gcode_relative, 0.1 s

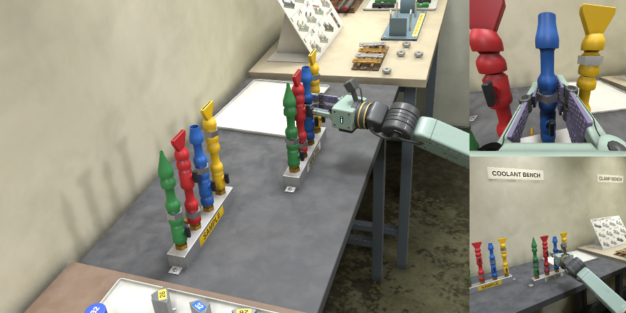R 786 37 125, 79 -62 1, -62 -79 -1, 28. Base. Camera 960 1264 717, 1 -86 -50, -99 6 -12

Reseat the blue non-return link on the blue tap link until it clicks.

G91 G1 X-0.1 Y0.3 Z0.7 A0.0 B0.0 C0.0 S0.6
